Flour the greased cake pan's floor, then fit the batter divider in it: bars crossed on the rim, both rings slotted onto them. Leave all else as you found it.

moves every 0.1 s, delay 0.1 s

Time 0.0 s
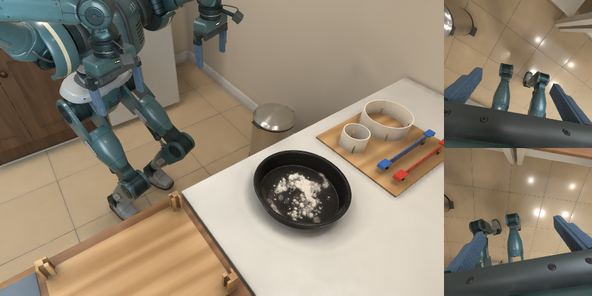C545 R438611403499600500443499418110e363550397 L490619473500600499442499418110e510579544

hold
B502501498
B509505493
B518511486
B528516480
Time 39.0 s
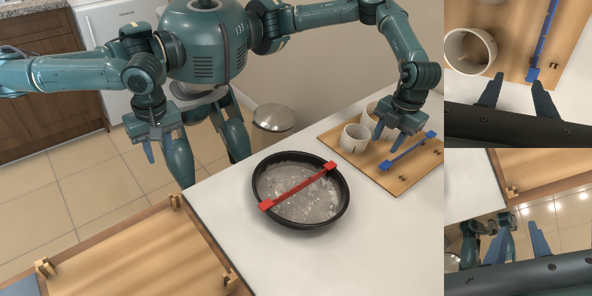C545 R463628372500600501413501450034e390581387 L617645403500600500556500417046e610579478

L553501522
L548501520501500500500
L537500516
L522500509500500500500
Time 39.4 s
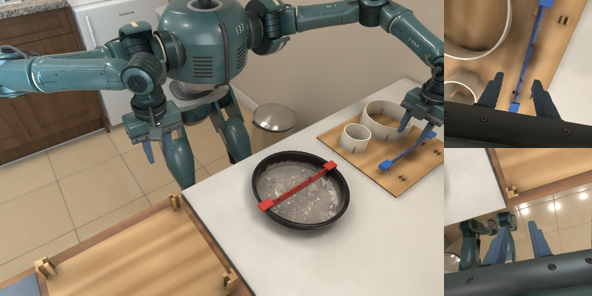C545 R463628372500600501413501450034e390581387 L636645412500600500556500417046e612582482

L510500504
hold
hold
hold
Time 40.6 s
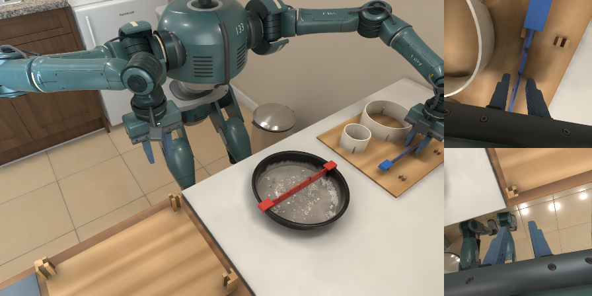C545 R463628372500600501413501450034e390581387 L644661413500600500555500417026e613589479

L500505499
L500502500
hold
L500500501500500500474
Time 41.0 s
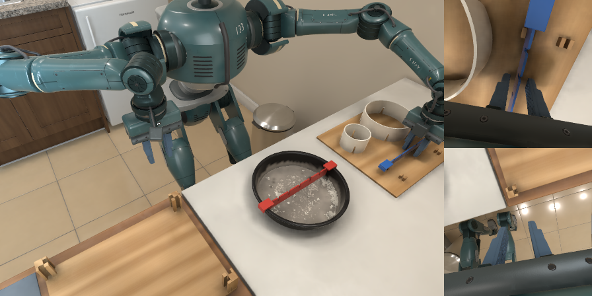C545 R463628372500600501413501450034e390581387 L644663413500600500555500417026e613590479

hold
hold
hold
hold
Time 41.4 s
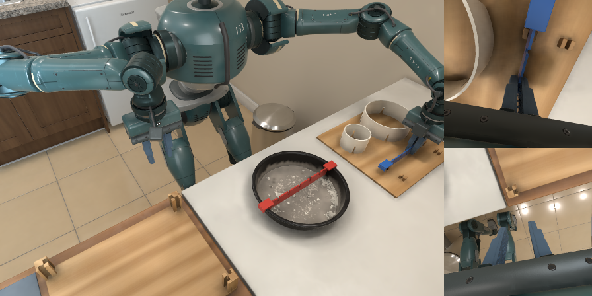C545 R463628372500600501413501450034e390581387 L643663413500600500555500417003e613590479

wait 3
L500493499
L500483499
L500468499
L499458499500501500500
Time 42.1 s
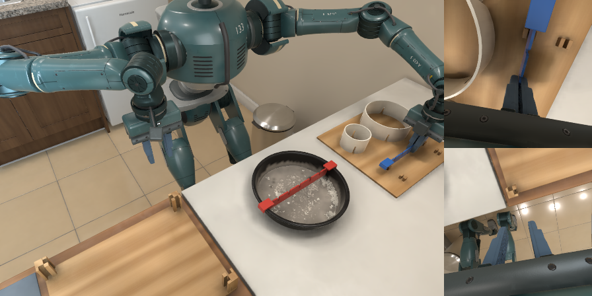C545 R463628372500600501413501450034e390581387 L643660413500600500555501417002e613589479

L490461496500505500500
L480472490500510500500
L471486485500515500500
L465496483500517500500
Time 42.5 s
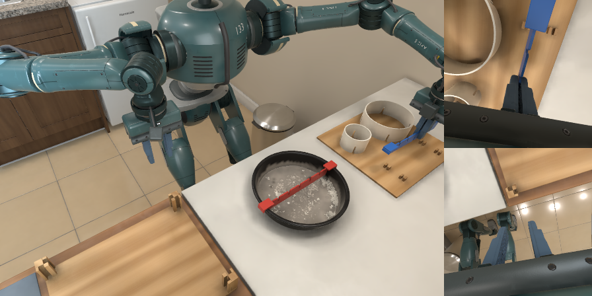C545 R463628372500600501413501450034e390581387 L638644410500600500547500412002e611582480

L462499482500519500500e495493490
L461499481500520500500e494493487
L461499481500519500500e494495486
L461500481500519501500e493496484
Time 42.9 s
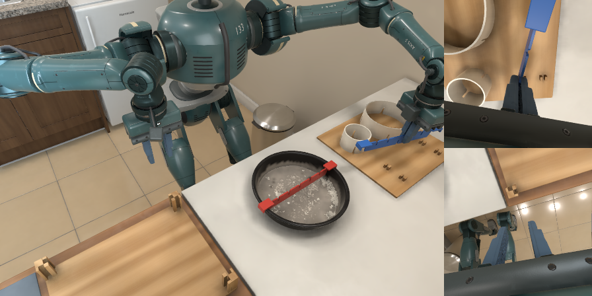C545 R463628372500600501413501450034e390581387 L624643403500600500524500403002e610580477

L461500481500519501500
L462499481500519500500
L461499481500519500500
L461499481500519501500
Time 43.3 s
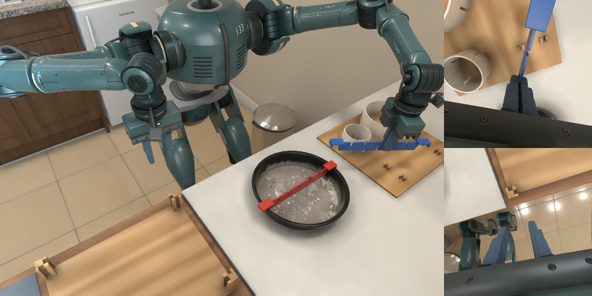C545 R463628372500600501413501450034e390581387 L608643395500600500497500400002e606578470

L461499481500519501500
L462499481500519500500
L462500481500519500500
L461500481500519500500e483497477
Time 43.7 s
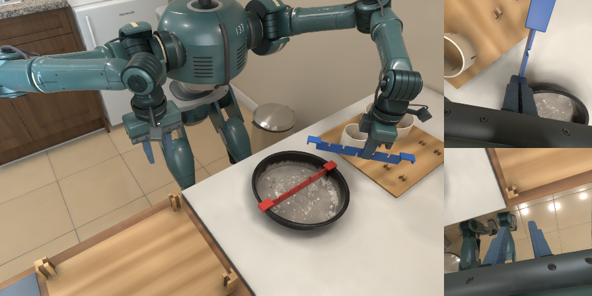C545 R463628372500600501413501450034e390581387 L592643387500600501469501405002e602578461

L461499481500519501500
L462498482500519500500
L462499482500519500500
L462500481499519500500
